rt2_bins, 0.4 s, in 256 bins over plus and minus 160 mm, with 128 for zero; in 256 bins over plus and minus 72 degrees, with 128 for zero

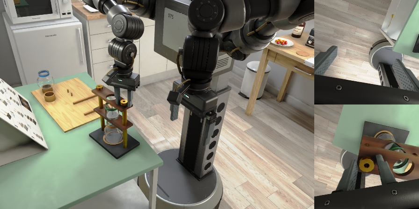R 455 73 251, 0 0 -100, 55 -83 0, 37. L 473 431 379, 0 0 -100, 0 -100 0, 110. Base. Camera 881 794 820, -52 -64 -57, -79 61 5

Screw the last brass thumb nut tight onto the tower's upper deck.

0 128 128 128 128 128 200 169 128 128 128 128 128 128 0 128 128 128
